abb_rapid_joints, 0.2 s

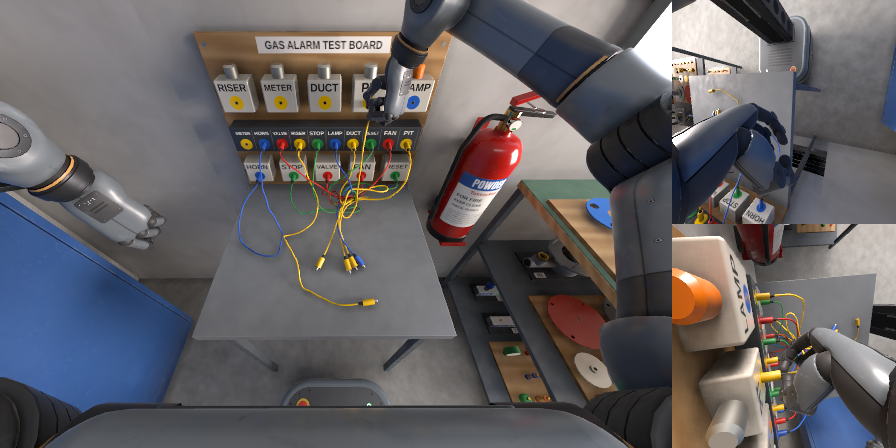R joints 91 53 -66 64 -75 85 -12, 676 -76 1052, 56 63 -54, -44 -33 -84, 0, tips 15 40 106, 25 54 111, 6 45 63, -14 43 57. L joints 82 127 -82 125 -66 69 56, 406 372 956, 62 31 -73, 44 63 64, 6, tips 18 -30 108, 25 -62 109, 6 -44 75, -13 -40 67. Torso joints 530. Base. Head 0 50. Camera 125 0 1281, 65 0 -76, 0 -100 0
T_ROB_R: MoveAbsJ [91.0,52.7,-66.3,64.3,-74.9,85.1,-11.6], vmax, fine, tool0;
T_ROB_R: g_MoveTo 0.0;
T_ROB_R: Set_thumb [14.8,40.5,105.7];
T_ROB_R: Set_index [24.5,54.4,111.4];
T_ROB_R: Set_middle [5.6,45.1,63.4];
T_ROB_R: Set_ring [-13.6,43.2,56.7];
T_ROB_L: MoveAbsJ [82.1,126.5,-82.3,124.6,-66.4,69.5,56.5], vmax, fine, tool0;
T_ROB_L: g_MoveTo 6.2;
T_ROB_L: Set_thumb [17.7,-30.3,107.9];
T_ROB_L: Set_index [25.3,-62.3,109.0];
T_ROB_L: Set_middle [5.6,-43.8,74.7];
T_ROB_L: Set_ring [-13.1,-39.9,66.5];
Set_torso [530.3];
Set_base [0.0,0.0,0.0];
Set_head [-0.1,49.8];

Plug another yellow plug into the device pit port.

T_ROB_R: MoveAbsJ [91.5,51.7,-66.4,62.8,-75.5,84.5,-12.3], vmax, fine, tool0;
T_ROB_R: g_MoveTo 0.1;
T_ROB_R: Set_thumb [19.7,52.3,98.9];
T_ROB_R: Set_index [23.3,36.6,98.8];
T_ROB_R: Set_ring [-13.6,43.2,56.8];
T_ROB_L: MoveAbsJ [81.9,126.1,-82.4,124.2,-66.5,69.4,56.5], vmax, fine, tool0;
T_ROB_L: g_MoveTo 6.7;
T_ROB_L: Set_thumb [17.6,-29.6,108.3];
T_ROB_L: Set_index [25.5,-62.5,109.0];
T_ROB_L: Set_middle [5.6,-43.7,74.0];
T_ROB_L: Set_ring [-13.4,-39.7,65.8];
Set_base [0.1,0.0,0.0];
